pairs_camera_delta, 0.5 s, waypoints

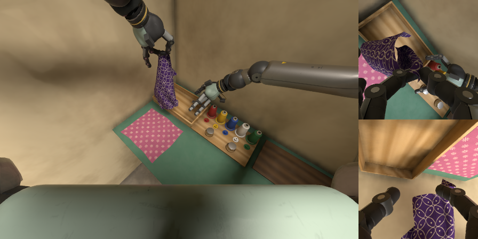R 92 -124 664, -66 18 73, -27 85 -45, 46, tips 0 -33 145, 23 102 129, 0 30 147, -23 103 129. L -55 -259 457, 33 8 94, 92 -23 -31, 0, tips 0 10 144, 23 -78 145, 0 -4 144, -23 -78 145. Base. Head 0 56. Camera 1455, 0 -56 -83

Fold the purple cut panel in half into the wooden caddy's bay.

R: position x=+4 y=+6 z=-12 rotation rx=+0.6 ry=-6.6 rz=-7.1 grip=+1 thumb thumb_x=+0 thumb_y=-1 thumb_z=+0 index index_x=+0 index_y=+0 index_z=+0 middle middle_x=+0 middle_y=+0 middle_z=+0 ring ring_x=+0 ring_y=+0 ring_z=-1 | L: position x=-7 y=+38 z=-25 rotation rx=+0.6 ry=-1.3 rz=+4.9 thumb thumb_x=+0 thumb_y=-13 thumb_z=-6 index index_x=+0 index_y=-1 index_z=+0 middle middle_x=+0 middle_y=+17 middle_z=-9 ring ring_x=+0 ring_y=+0 ring_z=+0 | base forward=+0 left=+0 turn_left=+0.0
